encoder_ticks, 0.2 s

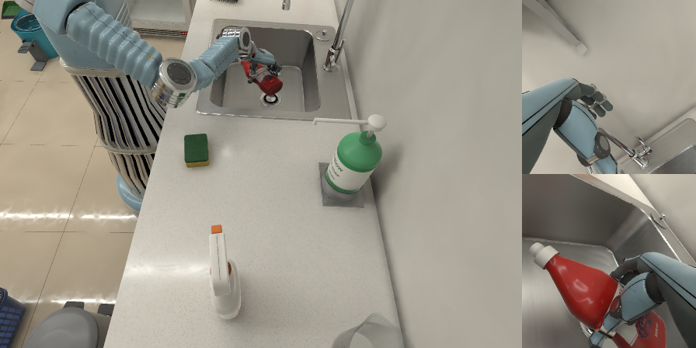R joints 55 28 -66 88 41 -52 31, 519 76 115, -15 -13 -98, 72 67 -19, 73, tips 17 45 129, 24 135 127, 6 132 127, -12 133 122, -28 133 106. L joints 101 36 -50 87 56 -98 62, 599 -17 575, 0 0 -100, -100 0 0, 108, tips 16 -23 126, 25 -155 127, 6 -155 127, -11 -156 122, -28 -156 103. Torso joints 460. Camera 508 -821 857, 3 52 -85, 100 3 5
2674,2369,1293,3053,2516,1454,2396,73,17,45,129,24,135,127,6,132,127,-12,133,122,-28,133,106,3196,2463,1481,3033,2682,929,2753,108,16,-23,126,25,-155,127,6,-155,127,-11,-156,122,-28,-156,103,460

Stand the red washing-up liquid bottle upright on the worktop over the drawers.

2710,2409,1317,3130,2554,1403,2432,58,15,64,129,24,118,127,6,123,127,-11,128,122,-27,132,107,3197,2462,1481,3033,2682,927,2754,108,16,-23,126,25,-155,127,6,-155,127,-11,-156,122,-28,-156,103,460
